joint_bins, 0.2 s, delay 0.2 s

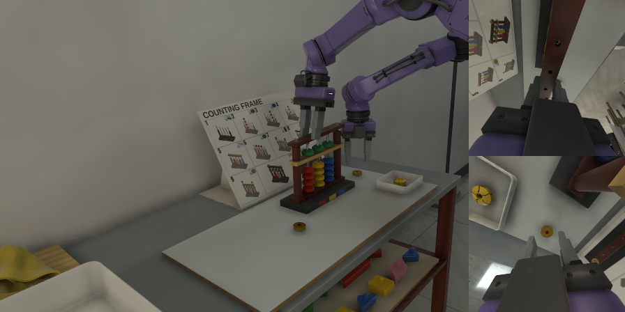R joints 98 30 63 81 -56 -81 -51, 569 -159 67, 0 0 -100, 85 52 0, 46. L joints 126 -13 21 60 1 -83 -43, 603 74 200, 4 22 -98, -99 15 0, 27. Torso joints 655. Base. Camera 106 978 466, 62 -73 -29, -78 -62 -8

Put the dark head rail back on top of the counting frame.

128 128 128 129 128 128 129 124 129 128 128 129 128 129 128 0 128 128 128 128
